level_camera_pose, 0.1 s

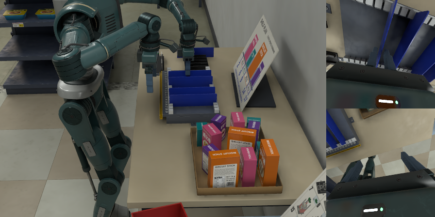R -56 685 1340, 0 100 0, -8 0 -100, 110. L 88 850 1749, 0 100 -1, 3 -1 -100, 20. Base. Camera 1797, -1 51 86, 100 3 0
R486671585500600500492500400110 L522712687500600499503499400020 B500500500

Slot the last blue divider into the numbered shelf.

L522706689500600499503499400024
